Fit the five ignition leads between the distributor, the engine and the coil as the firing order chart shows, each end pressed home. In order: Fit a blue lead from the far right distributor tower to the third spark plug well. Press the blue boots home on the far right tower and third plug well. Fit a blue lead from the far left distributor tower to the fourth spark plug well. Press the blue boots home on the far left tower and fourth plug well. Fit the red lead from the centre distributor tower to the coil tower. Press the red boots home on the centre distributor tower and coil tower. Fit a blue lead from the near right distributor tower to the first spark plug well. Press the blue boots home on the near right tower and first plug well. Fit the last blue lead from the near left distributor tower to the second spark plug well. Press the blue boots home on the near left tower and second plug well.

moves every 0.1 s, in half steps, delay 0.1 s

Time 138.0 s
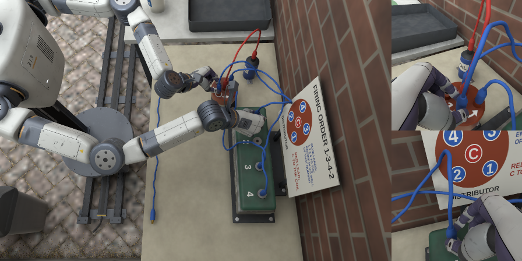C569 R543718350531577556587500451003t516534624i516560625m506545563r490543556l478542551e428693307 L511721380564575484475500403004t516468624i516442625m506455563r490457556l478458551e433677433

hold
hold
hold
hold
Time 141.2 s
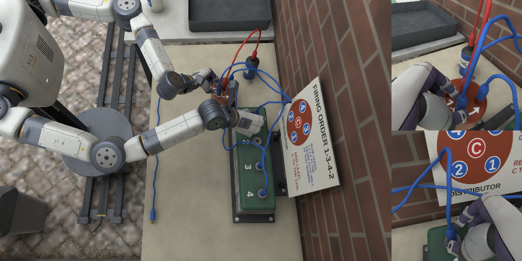C569 R543721350530579553587500451007t515531624i516562625m506545563r490543556l478542551e429694309 L511724380562577484475500403007t516470624i516439626m506455563r490457556l478458551e433684433

R500496500t501494500i500505500m500499505r500498504l500498504 Lt500506500i499493499m500502503r500502504l500502504
R500496500t499496500i499505500m500499504r500499504l500499503 L501494502501500502500t499503500m500501503r500501503l500501503
R500492500t499499500i499502500m500499508r500498507l501498506 L503488501i499497500m500501507r500502507l501502506
R500488500m500500505 L503480501502498504500m500499505r500501504l500500503
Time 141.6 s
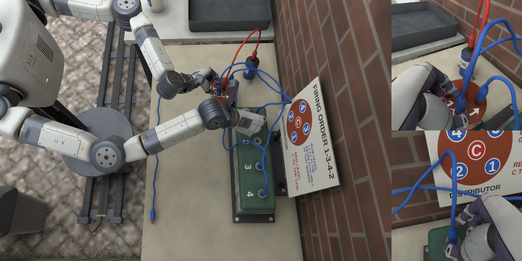C569 R543720350530579553587500451014t515526624i515567625m506544567r490541560l478540554e429693309 L511722380561577484475500403014t516474624i515432625m506456567r490458560l478459554e433683433

R500484500502500499500r500500504l500500503 L502478499500500504500m500500504r500500504l500500503
R499484498m500500502r500500502l500500502 L500480500500500504500m500500502r500500502l500500502
Rm500500503r500500502 L501486502m500500502r500500502
Lm500500502
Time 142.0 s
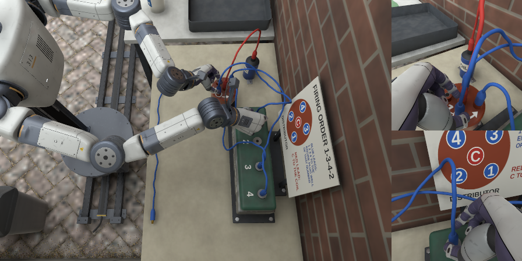C569 R543717350530579554587500451013t515527624i515567625m507543572r490541565l478539558e429692308 L511718380560579484475499403014t516474624i515433626m506457571r490459564l478460558e433681433

Rm500500502l501500501 Lm500500502r500500502l500500501
Rr500500501 Lm500500502r500501501
Lm500500502r500501501l501501501
R500500500
R499500498 L499500498
Rt500505500i501495500 L497500499t499496501i500506500
hold
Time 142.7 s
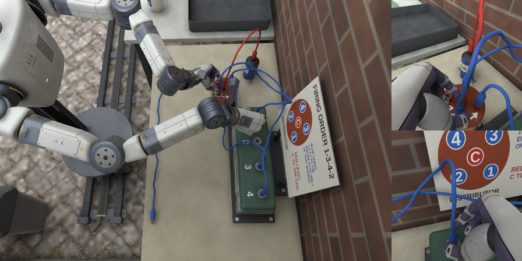C569 R543717350530579554587500451013t515527624i515567625m507543574r490541566l479539559e429692308 L511718380560579484475499403014t515474624i515433626m506457574r490460566l479461559e433681432

Ri501494500 Lt500496500i501506500
Rt500504500i501495500 Lt500494500i501506500
Rt499504500i500495500 Lt500494500i501506500
Rt500504500 Lt500495500i500506500
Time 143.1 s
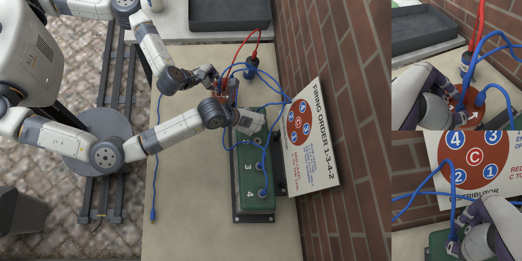C569 R543717350530579554587500451004t515533624i516560626m507543574r490541566l479539559e429692308 L511718380560579484475499403004t515468625i516441626m506457574r490460566l479461559e433681433

Rt500501499 Lt500495498i500506498
Rt501511496i502487495m500500499r500500499l500500499 Lt501485495i502515494m500500498r500500498l500500498
Rt502522491i504476489m500500497r500500497l500500497 Lt503476490i505524489m500500497r500500497
Rt503530487i506470485 Lt503471488i505527487m500500497l501500497
